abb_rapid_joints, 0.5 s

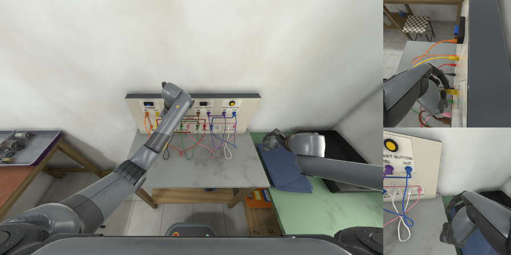R joints 33 106 -76 130 21 -31 126, 476 -352 172, 12 36 -92, 82 -56 -11, 10, tips 18 28 108, 26 66 109, 6 44 75, -13 40 67. L joints 39 3 -21 79 4 -107 160, 658 109 191, 56 -30 -77, 41 -71 57, 0, tips 11 -43 105, 25 -57 110, 6 -45 65, -13 -42 58. Torso joints 747. Base. Head 0 49. Camera 123 0 699, 66 0 -75, 0 -100 0
T_ROB_R: MoveAbsJ [33.4,106.5,-75.8,129.9,20.5,-31.1,125.9], vmax, fine, tool0;
T_ROB_R: g_MoveTo 10.4;
T_ROB_R: Set_thumb [17.6,27.8,107.6];
T_ROB_R: Set_index [25.6,65.5,109.3];
T_ROB_R: Set_middle [5.6,43.8,75.2];
T_ROB_R: Set_ring [-13.1,40.4,66.8];
T_ROB_L: MoveAbsJ [39.0,3.1,-21.0,79.1,3.6,-107.3,160.1], vmax, fine, tool0;
T_ROB_L: g_MoveTo 0.0;
T_ROB_L: Set_thumb [10.5,-42.8,105.0];
T_ROB_L: Set_index [24.8,-57.0,110.2];
T_ROB_L: Set_middle [5.6,-45.0,64.8];
T_ROB_L: Set_ring [-13.5,-42.5,57.9];
Set_torso [746.7];
Set_base [0.0,0.0,0.0];
Set_head [0.1,48.7];

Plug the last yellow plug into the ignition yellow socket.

T_ROB_R: MoveAbsJ [33.4,106.5,-75.8,130.0,20.5,-31.1,126.0], vmax, fine, tool0;
T_ROB_R: g_MoveTo 10.6;
T_ROB_R: Set_thumb [17.5,27.7,107.6];
T_ROB_R: Set_middle [5.6,43.8,75.1];
T_ROB_R: Set_ring [-13.3,40.4,66.9];
T_ROB_L: MoveAbsJ [38.3,3.1,-21.1,80.2,3.1,-107.3,159.9], vmax, fine, tool0;
T_ROB_L: g_MoveTo 12.9;
T_ROB_L: Set_thumb [18.2,-25.6,108.0];
T_ROB_L: Set_index [25.9,-66.3,109.0];
T_ROB_L: Set_middle [5.6,-43.6,75.7];
T_ROB_L: Set_ring [-13.3,-40.4,66.9];
Set_base [0.4,0.0,-0.1];
Set_head [0.2,48.7];
